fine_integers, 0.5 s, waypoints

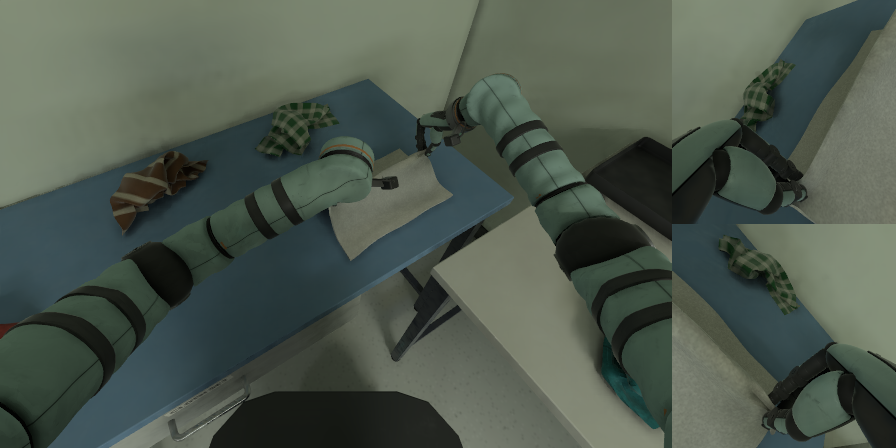R 675 -201 881, 1 0 -100, 83 56 1, 3, tips 11 28 105, 18 44 106, 4 43 106. L 533 6 881, 1 0 -100, -95 -32 -1, 0, tips 13 -30 105, 18 -41 105, 3 -42 105. Base. Head 0 48. Camera 135 -1 1360, 57 0 -82, 0 -100 0
67479,-20118,88144,14773,27652,91,291,1085,2804,10488,1751,4381,10569,371,4329,10555,53273,629,88087,-25400,18317,-92,0,1333,-2971,10498,1809,-4146,10531,349,-4249,10521,0,0,0,-4,8389

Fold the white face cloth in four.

67415,-20172,90117,14813,27691,-94,0,1561,5805,9088,1603,2477,9585,398,3366,10016,53250,645,90208,-25449,18345,41,0,1593,-5877,9127,1529,-2199,9549,361,-3387,10053,8,-15,-4,-11,8388
